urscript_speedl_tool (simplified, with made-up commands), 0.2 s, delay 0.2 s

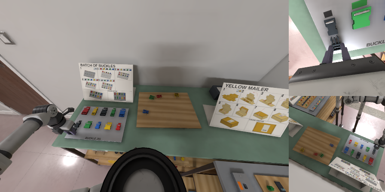R -457 597 248, -1 100 -2, 100 0 -9, 25. Base. Camera 625, 0 73 69, 100 0 0

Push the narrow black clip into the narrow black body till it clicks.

speedl(in_tool([0.031, -0.001, -0.001, 0.00, 0.00, 0.00]), a=5)
rq_move(254)
set_base([0.000, 0.000, 0.00])
